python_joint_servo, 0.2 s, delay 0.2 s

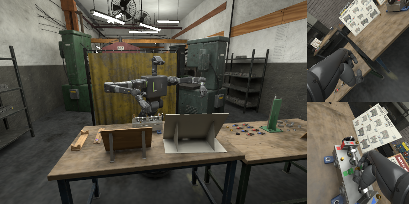R joints 76 91 -80 127 74 -49 21, 383 -341 143, 0 1 -100, 94 34 0, 4, tips 19 33 107, 19 58 108, 7 45 69, -10 42 61, -22 40 55. L joints 43 88 -34 113 103 -57 -19, 412 359 204, 5 -5 -100, -77 63 -7, 12, tips 17 -28 107, 18 -66 108, 6 -43 74, -10 -40 66, -22 -39 60. Torso joints 288. Base. Camera 1452 -964 590, -81 53 -26, 55 84 -1
right.servo_j([1.323, 1.594, -1.390, 2.216, 1.298, -0.862, 0.366])
right.gripper.move(0.004)
right.move_thumb(0.019, 0.033, 0.107)
right.move_index(0.019, 0.058, 0.108)
right.move_middle(0.007, 0.045, 0.069)
right.move_ring(-0.010, 0.042, 0.061)
right.move_little(-0.022, 0.040, 0.055)
left.servo_j([0.744, 1.538, -0.601, 1.968, 1.801, -0.989, -0.325])
left.gripper.move(0.012)
left.move_thumb(0.017, -0.028, 0.107)
left.move_index(0.018, -0.066, 0.108)
left.move_middle(0.006, -0.043, 0.074)
left.move_ring(-0.010, -0.040, 0.066)
left.move_little(-0.022, -0.039, 0.060)
torso.move(0.288)
base.move(0.000, 0.000, 0.000)

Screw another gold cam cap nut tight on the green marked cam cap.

right.servo_j([1.322, 1.590, -1.390, 2.219, 1.283, -0.868, 0.375])
right.gripper.move(0.005)
right.move_thumb(0.009, 0.033, 0.106)
right.move_index(0.027, 0.060, 0.108)
right.move_middle(0.007, 0.045, 0.068)
right.move_little(-0.021, 0.040, 0.055)
left.move_middle(0.006, -0.044, 0.073)
